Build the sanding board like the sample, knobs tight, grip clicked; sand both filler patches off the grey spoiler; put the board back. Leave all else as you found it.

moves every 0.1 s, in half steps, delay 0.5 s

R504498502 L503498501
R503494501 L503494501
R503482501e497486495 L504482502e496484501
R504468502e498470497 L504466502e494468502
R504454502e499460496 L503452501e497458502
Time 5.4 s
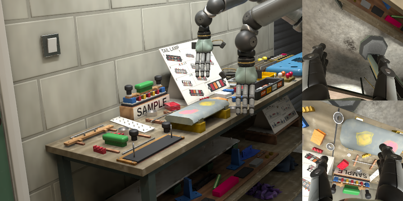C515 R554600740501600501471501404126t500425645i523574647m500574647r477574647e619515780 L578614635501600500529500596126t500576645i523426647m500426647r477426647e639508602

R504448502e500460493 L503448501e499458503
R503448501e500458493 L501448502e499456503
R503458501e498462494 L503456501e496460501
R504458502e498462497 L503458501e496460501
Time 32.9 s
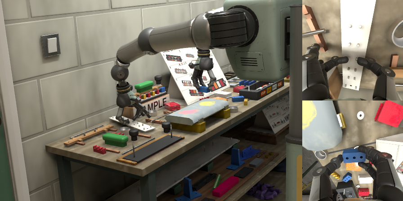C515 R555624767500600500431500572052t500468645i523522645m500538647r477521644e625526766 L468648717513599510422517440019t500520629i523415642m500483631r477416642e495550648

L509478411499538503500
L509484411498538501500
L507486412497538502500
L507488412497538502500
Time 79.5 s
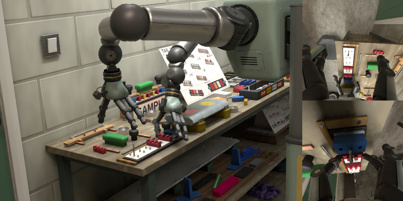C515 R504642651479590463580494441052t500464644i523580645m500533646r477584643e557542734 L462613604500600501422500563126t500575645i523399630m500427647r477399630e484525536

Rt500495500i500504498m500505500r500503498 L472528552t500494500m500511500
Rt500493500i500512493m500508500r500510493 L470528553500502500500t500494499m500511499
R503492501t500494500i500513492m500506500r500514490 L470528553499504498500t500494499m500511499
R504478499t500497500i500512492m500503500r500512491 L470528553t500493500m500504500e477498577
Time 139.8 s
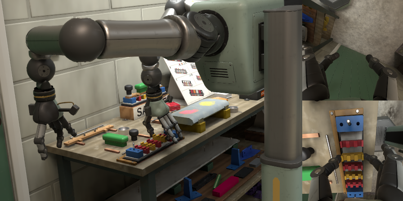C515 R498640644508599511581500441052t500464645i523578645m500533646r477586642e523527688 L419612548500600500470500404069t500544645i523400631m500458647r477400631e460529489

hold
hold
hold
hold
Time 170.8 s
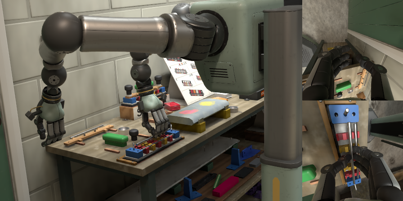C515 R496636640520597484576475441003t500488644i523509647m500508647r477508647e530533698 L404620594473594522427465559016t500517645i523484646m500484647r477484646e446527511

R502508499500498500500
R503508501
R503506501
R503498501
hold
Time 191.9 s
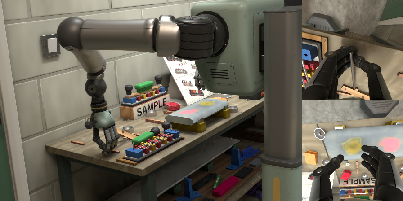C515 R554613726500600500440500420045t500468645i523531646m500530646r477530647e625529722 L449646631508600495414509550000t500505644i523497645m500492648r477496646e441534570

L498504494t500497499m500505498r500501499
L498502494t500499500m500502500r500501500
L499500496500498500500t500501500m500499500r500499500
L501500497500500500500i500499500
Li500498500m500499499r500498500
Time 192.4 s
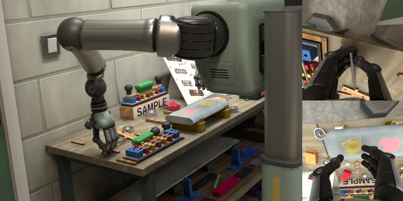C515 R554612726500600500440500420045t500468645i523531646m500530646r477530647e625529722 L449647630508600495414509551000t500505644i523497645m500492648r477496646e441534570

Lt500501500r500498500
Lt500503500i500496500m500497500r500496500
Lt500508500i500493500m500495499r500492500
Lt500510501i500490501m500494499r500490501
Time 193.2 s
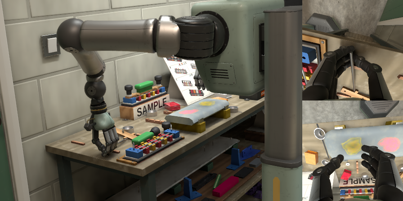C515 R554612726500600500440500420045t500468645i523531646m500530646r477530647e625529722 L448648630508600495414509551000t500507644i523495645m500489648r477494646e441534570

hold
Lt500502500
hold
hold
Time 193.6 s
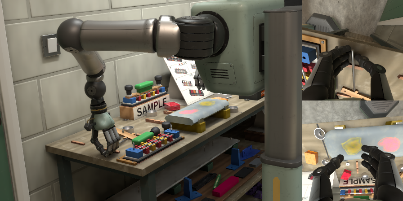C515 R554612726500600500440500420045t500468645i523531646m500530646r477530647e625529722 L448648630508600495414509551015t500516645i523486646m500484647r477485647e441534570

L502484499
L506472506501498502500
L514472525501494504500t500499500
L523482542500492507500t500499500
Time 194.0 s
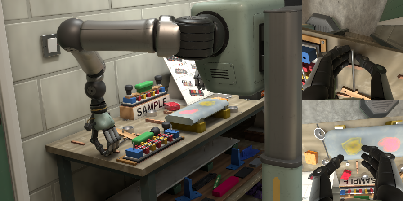C515 R554612726500600500440500420045t500468645i523531646m500530646r477530647e625529722 L448647630508600495414509551016t500517645i523484646m500484647r477484647e441534570

L528492553498492508500
L526500555499492510500
L525508553501492509500
L521516543500492507500
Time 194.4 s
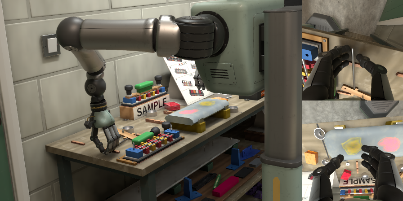C515 R553612726500600500440500420045t500468645i523531646m500530646r477530647e625529722 L448645631507600495414509550017t500518645i523484647m500484647r477484647e441533570

L514522525
L505524508501498502500t500498500i500502500m500502500r500502500
L502516499501498502500t500495500i500505500m500505500r500505500
Lm500505500
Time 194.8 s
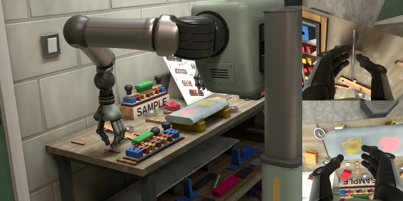C515 R554613726500600500440500420045t500468645i523531646m500530646r477530647e625529722 L454643642502600495411504545016t500518645i523484647m500484647r477484647e445533580

Lt500495500i500505500m500506500r500505500
L498502497500502500500t500495500i500505500m500506500r500505500
Lt500495500i500505500m500506500r500505500
Lt500501500i500500499m500501500r500505500
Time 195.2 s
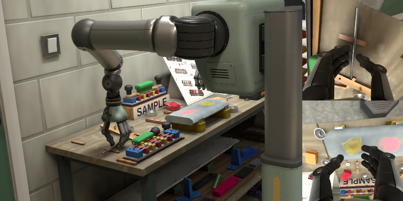C515 R554613726500600500440500420045t500468645i523531646m500530646r477530647e625529722 L457647648498600495409501541016t500517645i523484646m500484647r477485647e448537588

Lt500496498i500502499m500503498r500501499
Lt500492496i500504498m500505497r500503498
Lt500488494i500506498m500506497r500504498
Lt500488495
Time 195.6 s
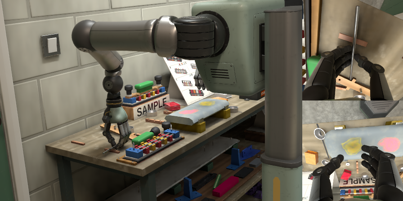C515 R554612726500600500440500420045t500468645i523531646m500530646r477530647e625529722 L457648648498600495409501541006t500513645i523489647m500490647r477489647e448537588

L499498496m500506498
L498488494t500490496
L500476493
L500464493
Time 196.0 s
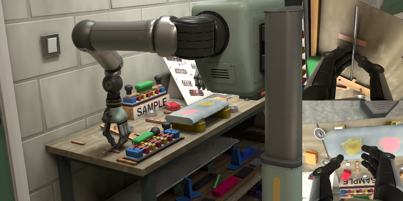C515 R554613726500600500440500420045t500468645i523531646m500530646r477530647e625529722 L457648648498600495409501542004t500512645i523490647m500491647r477490646e448537588

L501460494e502470499
L501472497e500480500
Le502494503
hold
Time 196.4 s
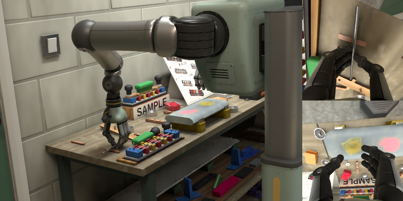C515 R554613726500600500440500420045t500468645i523531646m500530646r477530647e625529722 L457647648498600495409500542003t500511645i523490647m500490647r477490647e448537588

hold
hold
hold
L508482495499500498500
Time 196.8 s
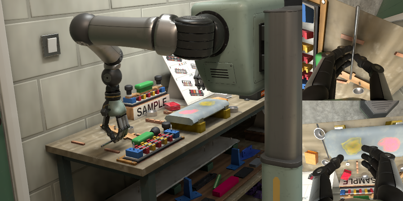C515 R554612726500600500440500420045t500468645i523531646m500530646r477530647e625528722 L457640648498600495409500541003t500511645i523490647m500490647r477490647e447532586

L520468494499504496500
L547464488498510489500
L575468480496516483500
L590474477494518480500
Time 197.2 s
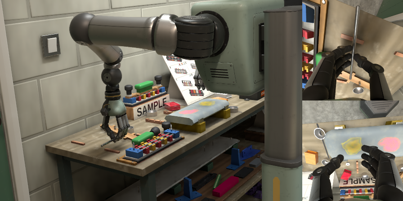C515 R553612726500600500440500420045t500468645i523531646m500530646r477530647e625529722 L456640648498600495409500542003t500511645i523491647m500490647r477490647e448532586

L596484475491520479500m500507497r500506497
L584494479491518479500
L568502484493514483500
L549508487495510489500
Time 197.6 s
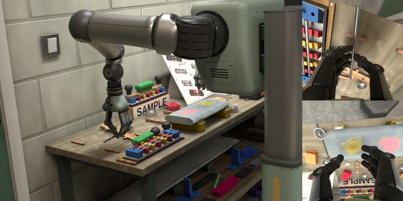C515 R553612726500600500440500420045t500468645i523531646m500530646r477530647e625529722 L462636647502600494411504545003t500511645i523491647m500490647r477490647e447529585

L534514490497508492500
L517516493
L507518496499500498500
L502510496499500498500
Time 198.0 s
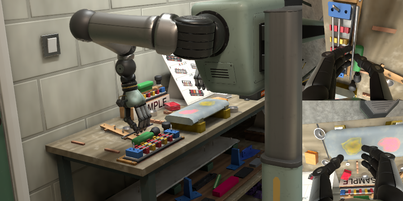C515 R554612726500600500440500420045t500468645i523531646m500530646r477530647e625529722 L481632642515598488419519556003t500511645i523490647m500491647r477491646e448529587

hold
L501498497
Lr500504499
hold
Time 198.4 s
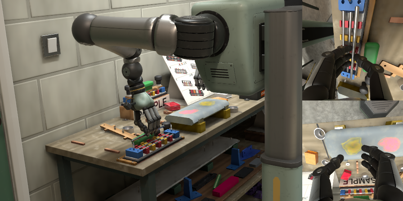C515 R554613726500600500440500420045t500468645i523531646m500530646r477530647e625529722 L489635641520597484424526560003t500511645i523490647m500491647r477491646e449533589

hold
hold
hold
L501500497503500505500
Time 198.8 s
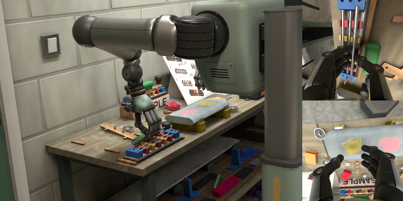C515 R554612726500600500440500420045t500468645i523531646m500530646r477530647e625529722 L489636640521596484424527560003t500511645i523490647m500491647r477491646e449534589

L502502496509500511500e498490497
L504502495512500514500
L504502495512498514500
L504506495513498516500
L502504496513500516500
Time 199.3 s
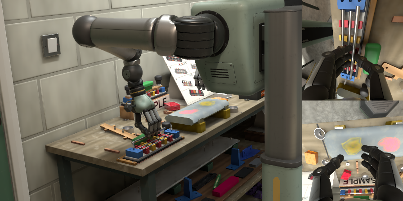C515 R554612726500600500440500420045t500468645i523531646m500530646r477530647e625529722 L489636640521596484424527560003t500511645i523491647m500491647r477490647e449534589

L502502496510500512500
L502502496508500509500
hold
L502498496501500502500r500506498
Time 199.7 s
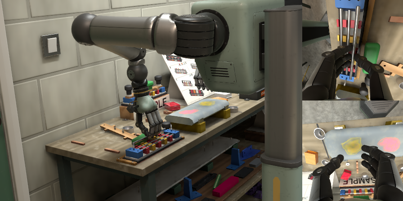C515 R554612726500600500440500420045t500468645i523531646m500530646r477530647e625528722 L489637640512599491422515561003t500511645i523491647m500491647r477490647e448532588

L501498497
hold
hold
hold
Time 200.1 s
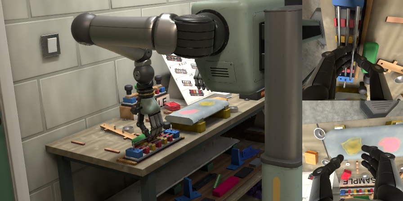C515 R554612726500600500440500420045t500468645i523531646m500530646r477530647e625528722 L490638640502600499421502561003t500511645i523491647m500491647r477490647e448532588

hold
L499500496
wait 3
L501500497
L501504497
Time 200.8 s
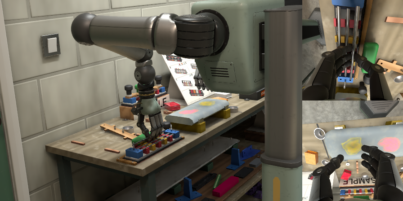C515 R554612726500600500440500420045t500468645i523531646m500530646r477530647e625528722 L490638640502600499421502561003t500511645i523491647m500491647r477491647e448532588

L501506497
L501498497
hold
hold
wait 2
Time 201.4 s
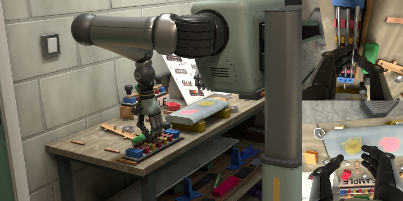C515 R554612726500600500440500420045t500468645i523531646m500530646r477530647e625528722 L490639640502600499421502561003t500512645i523491647m500491646r477491646e448532588

hold
L502500499
Lt500492497i500505498m500504499r500504498
L500500500t500497499i500502499m500501499r500501499
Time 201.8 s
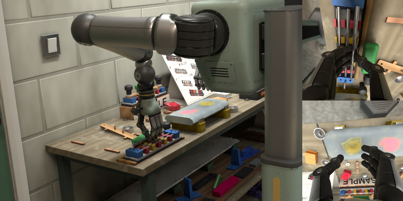C515 R554613726500600500440500420045t500468645i523531646m500530646r477530647e625528722 L490639640502600499421502561003t500512645i523491647m500491647r477491646e448532588

Lt500501500i500499500m500499500r500499500
hold
Lt500501500i500499500m500499500r500499500
Li500499500m500498500
Lt500503499i500497500m500496500r500496500
Li500496500m500494500r500495500
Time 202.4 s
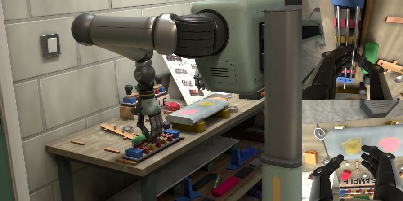C515 R554612726500600500440500420045t500468645i523531646m500530646r477530647e625528722 L490639640502600499421502561004t500512645i523490647m500490647r477490646e448532588

Lt500503500m500494501r500495501
L502492496r500496500
L502482496t500502500i500498500m500495501r500495500
L501470497501500502500t500505500i500495500m500495500r500494500
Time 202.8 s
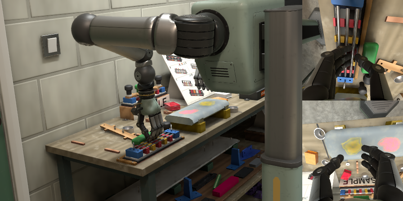C515 R554613726500600500440500420045t500468645i523531646m500530646r477530647e625528722 L490639641502600499421502561007t500514645i523489647m500490646r477489646e448532588

L499460498t500508500i500491500m500493500r500493500
L501456497t500511500i500489500m500491500r500491500
L501460497t500510500i500490500m500492500r500492500
L501474497i500494500
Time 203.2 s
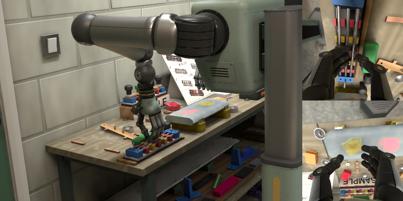C515 R554613726500600500440500420045t500468645i523531646m500530646r477530647e625528722 L490638640502600499421502561015t500516645i523486647m500484647r477485647e448532588

hold
hold
hold
L501490497
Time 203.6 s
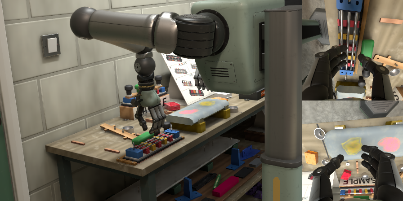C515 R554612726500600500440500420045t500468645i523531646m500530646r477530647e625528722 L490630640501600500421501561031t500524645i523476647m500476647r477476646e448527587

L501482497
L501480497
L501484497
L501490497
hold
